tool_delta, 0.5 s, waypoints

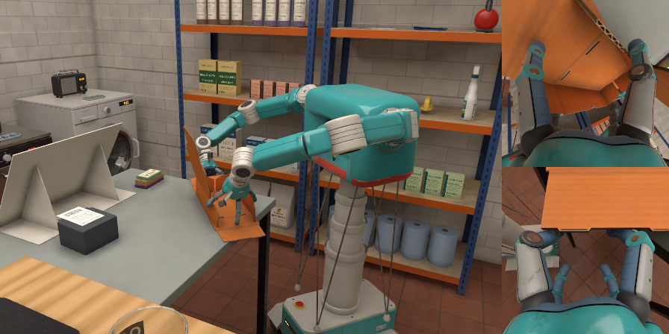R -147 672 1609, 26 61 -75, -81 56 19, 79, tips 0 -46 123, 47 0 123, 0 46 123, -46 0 123. L -52 564 1234, -19 82 54, -95 0 -32, 126, tips 0 76 122, 73 0 123, 0 -77 121, -71 0 124. Base. Camera 1424, 1 34 94, 100 -2 0

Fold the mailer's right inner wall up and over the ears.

R577444462494495501501t500499500i500500501m500500500r499500500 L501499502500500500499t500497501i499500500m500504502r501500500 B500500500
